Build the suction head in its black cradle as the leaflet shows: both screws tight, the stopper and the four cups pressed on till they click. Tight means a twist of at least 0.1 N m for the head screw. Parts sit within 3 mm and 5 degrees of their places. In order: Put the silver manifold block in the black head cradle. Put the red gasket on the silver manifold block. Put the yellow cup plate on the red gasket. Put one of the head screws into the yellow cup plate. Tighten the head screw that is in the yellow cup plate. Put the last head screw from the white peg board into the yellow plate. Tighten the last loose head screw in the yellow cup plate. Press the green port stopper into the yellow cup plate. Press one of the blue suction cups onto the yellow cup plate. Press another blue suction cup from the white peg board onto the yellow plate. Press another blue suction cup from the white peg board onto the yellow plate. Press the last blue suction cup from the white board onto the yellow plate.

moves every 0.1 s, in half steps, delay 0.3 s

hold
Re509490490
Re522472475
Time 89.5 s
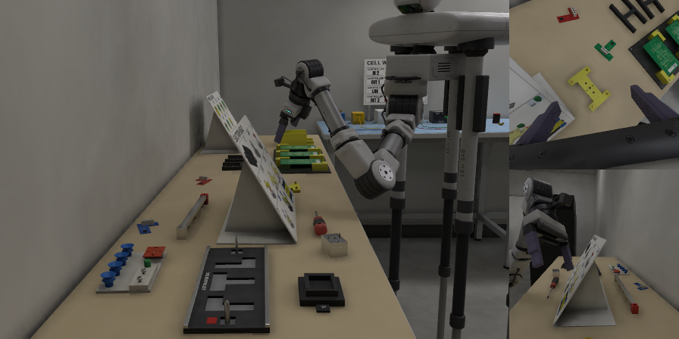C512 R522562658474583549549468581110e579586596

Re533460463
Re532458465
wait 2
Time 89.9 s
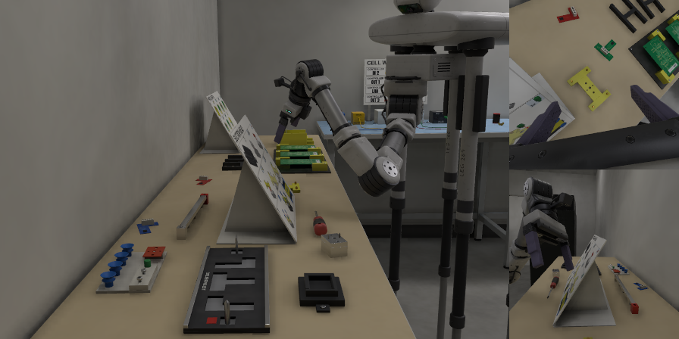C512 R522562658474583549549468581110e584581591

hold
R497500481498494506500e530486483
R495500457495488509476e559474467
R496500432494484515500e583470463
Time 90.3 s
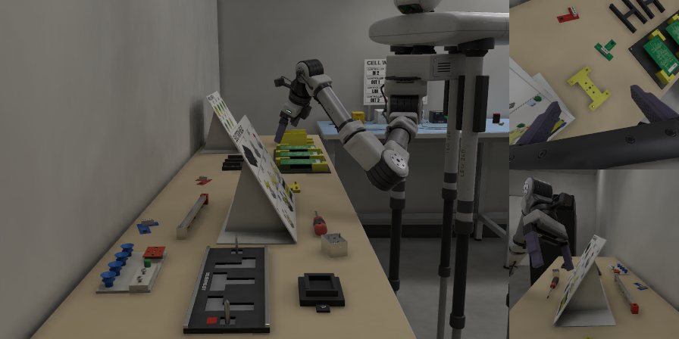C512 R522562658474583549549468581110e586578589

R494502417493480519500e586490474
R494502411490478520500
R494500415490478520500
R496500432494482515500
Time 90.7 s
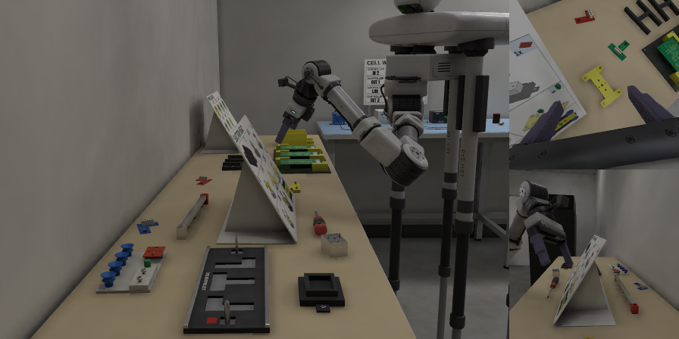C512 R521562645460582541542476588087e601574582

R496500453495488509500
R496500476496494505500
hold
R500500500
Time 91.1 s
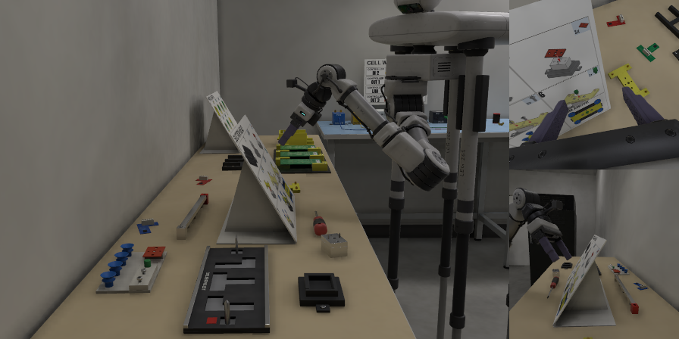C512 R520563631447578532533484593086e611577582

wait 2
B501503502
B503509505
B505516509
B507522513
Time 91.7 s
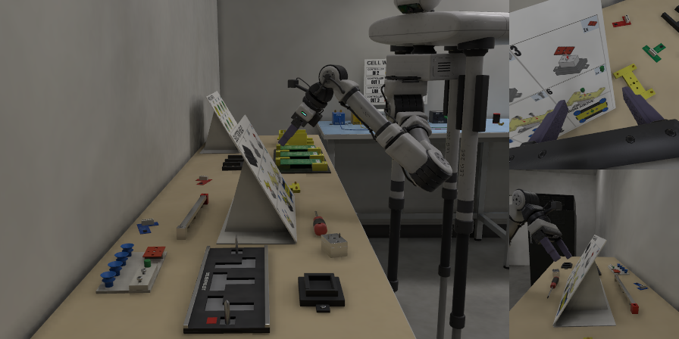C512 R520563629445578530532486594086e613578582

B509527516
B511532518
B512536520
B512539522
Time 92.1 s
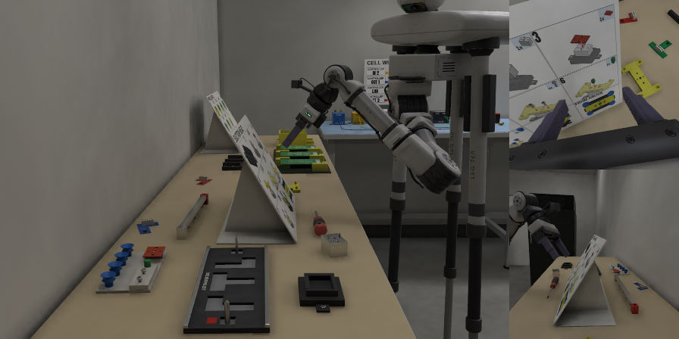C512 R523563619444578529529486595086e616578575

B512540523
B513540523
B513540523
B512539523
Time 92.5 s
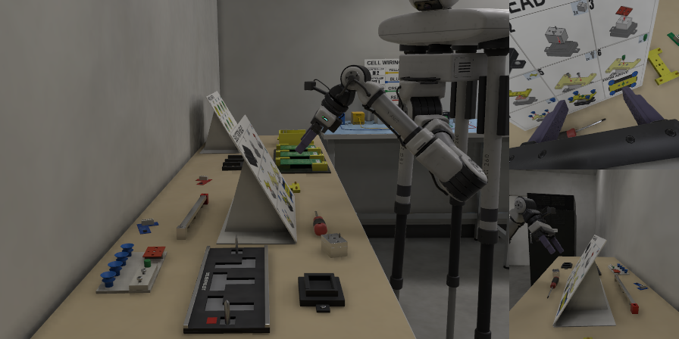C512 R531563591443578525523486596086e629578550

B511537521
B511533519
B510529516
B508523514
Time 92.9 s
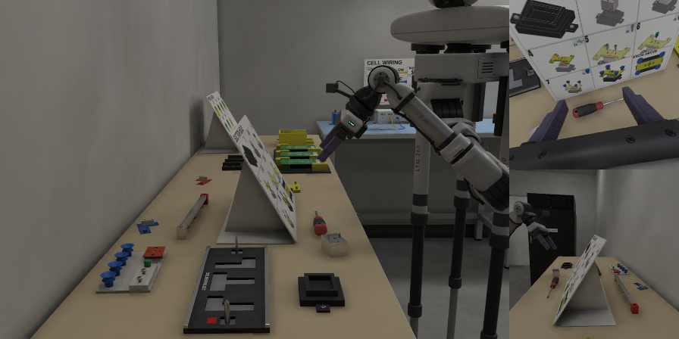C512 R542563563441578521516486598086e642578530

B506518511
B504512507
hold
hold
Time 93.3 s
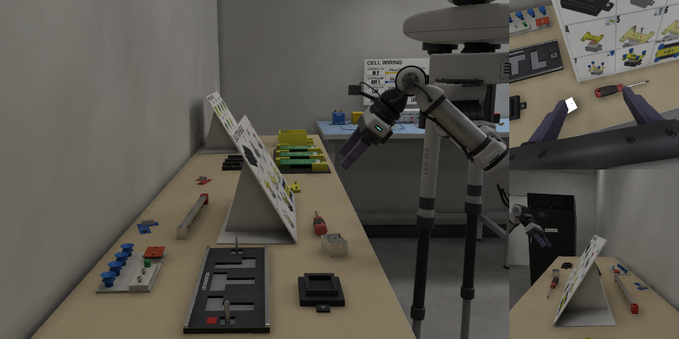C512 R550563544440578518511486598086e651578518

hold
hold
hold
hold
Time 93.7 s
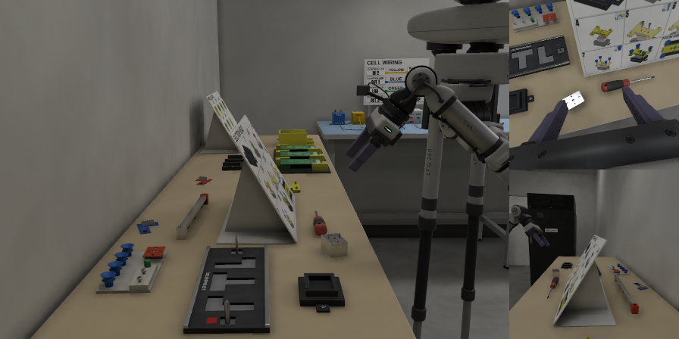C512 R552563542440578518511486598086e652578516

hold
R494516492497496503500
R486538484496490507500
R480558476493484509500
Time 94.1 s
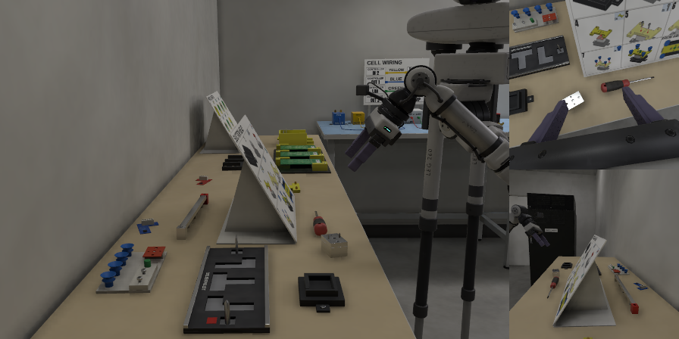C512 R551563542440578518511486598086e652578516

R476570468490478512500
R473582463490476514500
R471586461489474516500
R471580461489476516500
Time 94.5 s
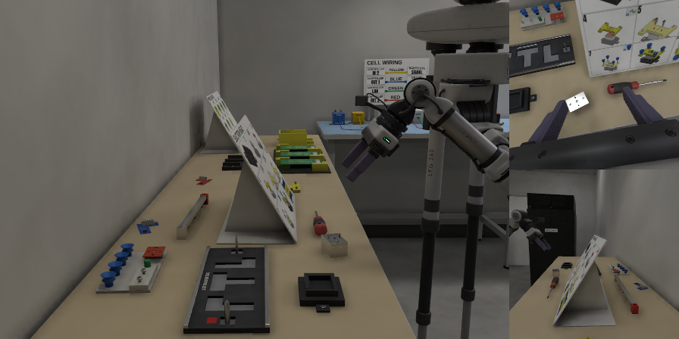C512 R549570538436576511504489599086e654584519

R476570466490478512500
R482554474492482508500
R488538482494488507500
R494520492
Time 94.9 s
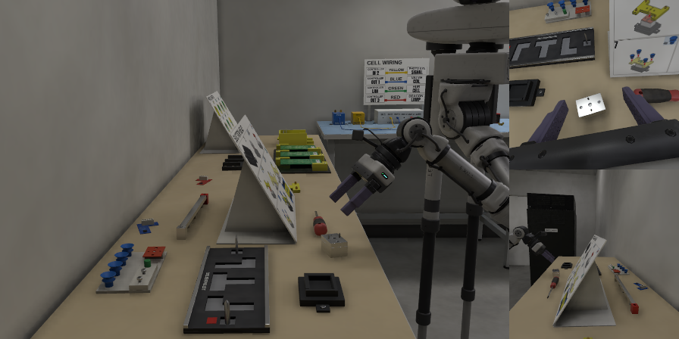C512 R542588530427568493487496599086e658601530

hold
hold
R500514500500498500500
R498528501500498500487
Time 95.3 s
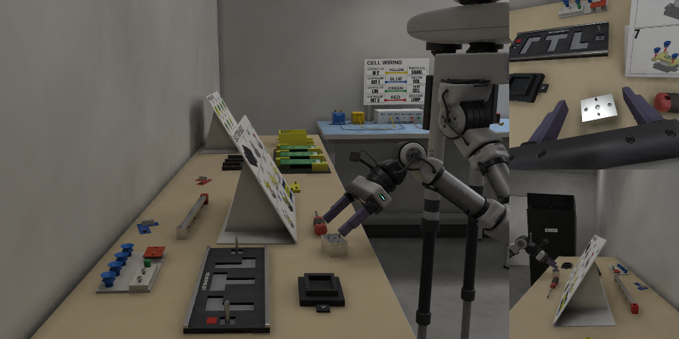C512 R540596526425564483478500598086e659608537

R498534501
R500532500
R500528500
R500524500
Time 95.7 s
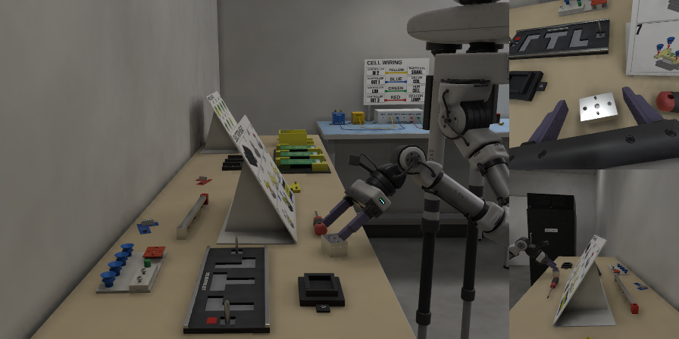C512 R539600527425564483477500597086e660611540

hold
R500504500
hold
R500500500500500500460
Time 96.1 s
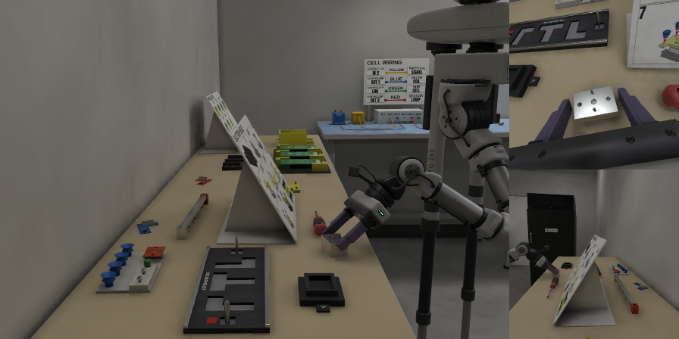C512 R539606527425564483477500597073e662613544

R500500500500500500460
R500500500500500500460
R500500500500500500490
R500490500500500500490
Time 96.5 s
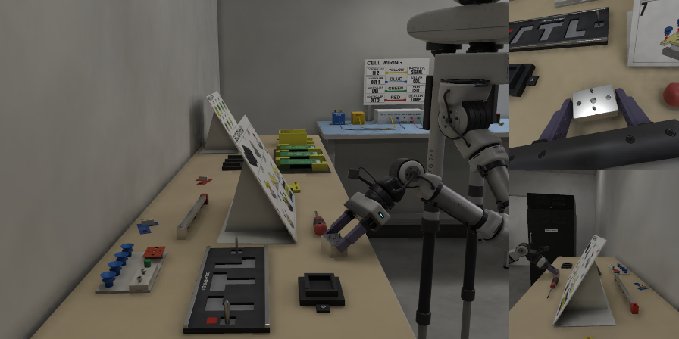C512 R539606527425564483477500597060e662613544

R500472500500500500490
R498454493500502500500
R497442481499504502500
R491448458499508502500
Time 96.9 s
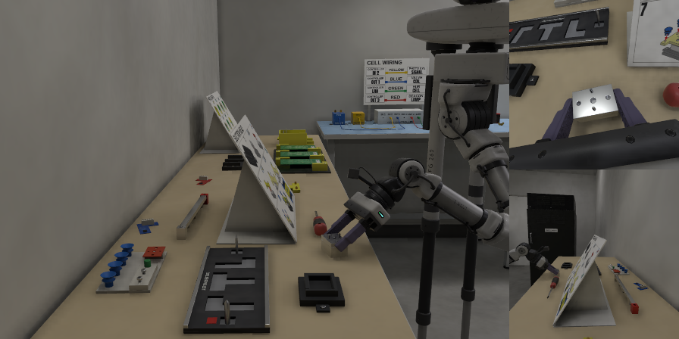C512 R539605526425564483477500597060e661612542

R482470429500514500500
R478486409500516500500
R479496405499514502500
R481498405498512501500
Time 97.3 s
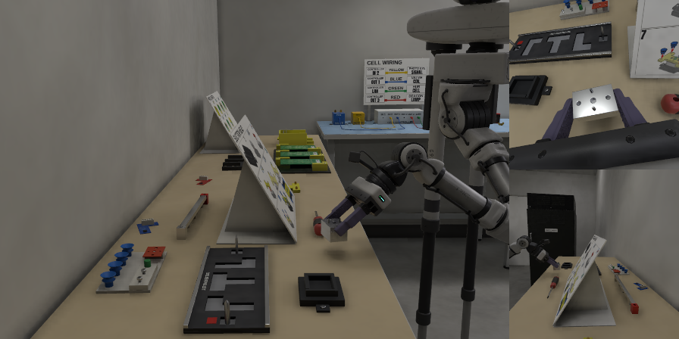C512 R538595522425564485481500598060e659606535

R481498403498510499500
R479498405500510500500
R478500407499512502500
R482504414499512502500
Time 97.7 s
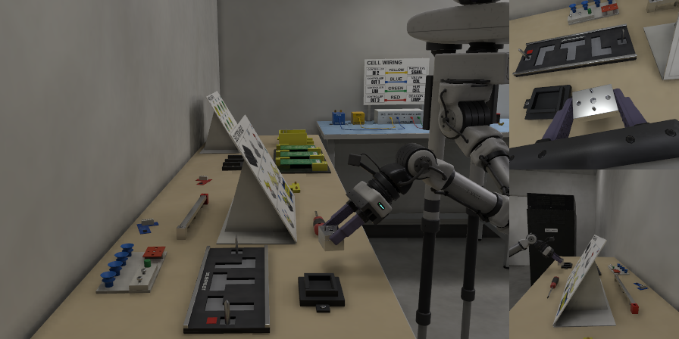C512 R533594502424564494492500600060e656597527

R487510428498510499500
R490516447498508499500
R492522469
R498520485500502500500
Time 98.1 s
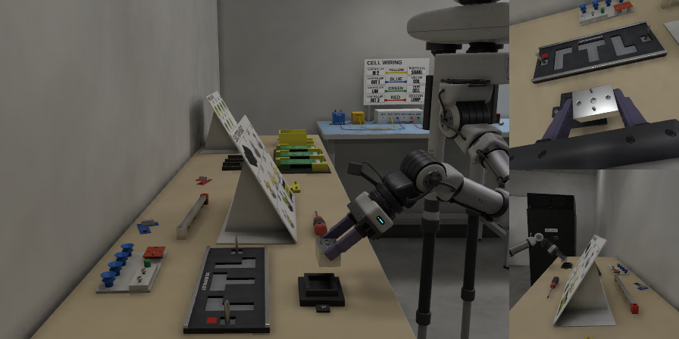C512 R529594480423564502502500600060e647587520

R499510496
hold
hold
hold
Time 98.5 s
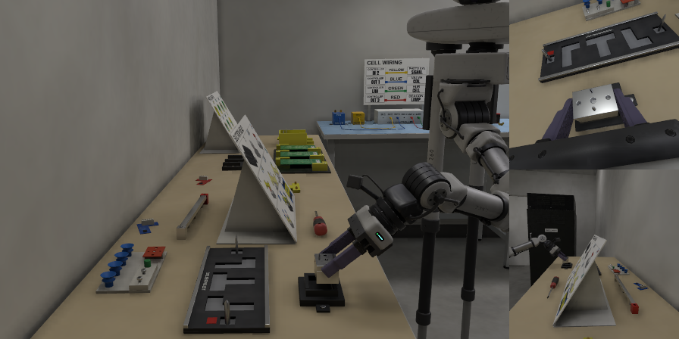C512 R527598474423564504505500600060e645586519

R500500500
R495500503
R493500504
R490498506
R493498504
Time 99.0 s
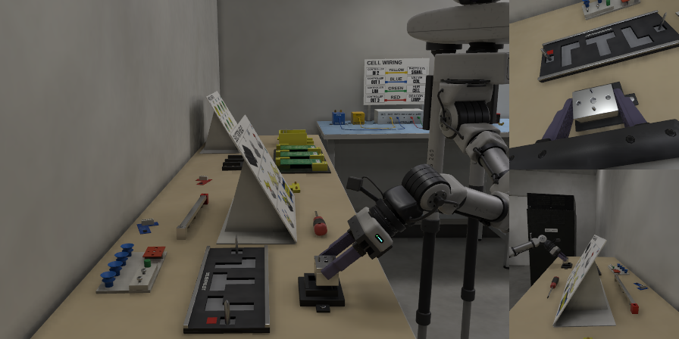C512 R527598474424564504505500600060e644586519

R496500501
R498504499
R500506500
R501508502
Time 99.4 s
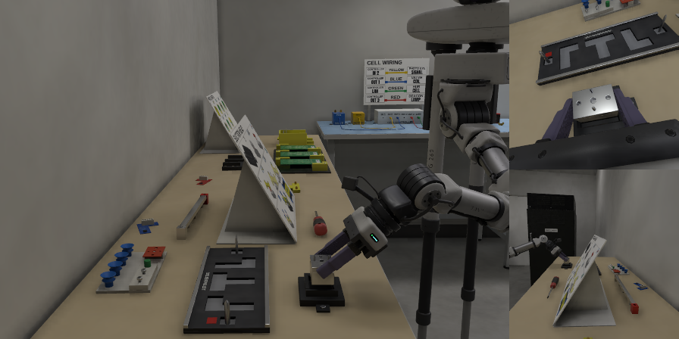C512 R525598475424564504505500600060e643586519

R502508501
R500508500
R500508500
R500512500
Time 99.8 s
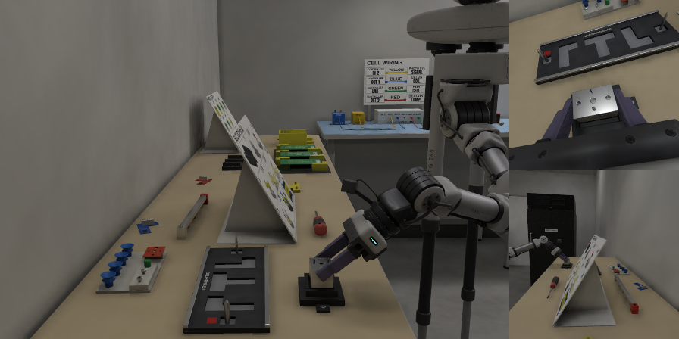C512 R525600475424564504505500600060e644587519

R500516500
R500498500500500500500
hold
hold
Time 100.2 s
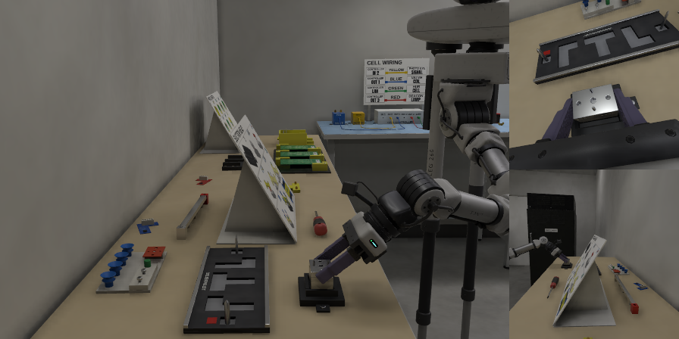C512 R525602475424564504505500600060e643588520

hold
hold
hold
R502490501
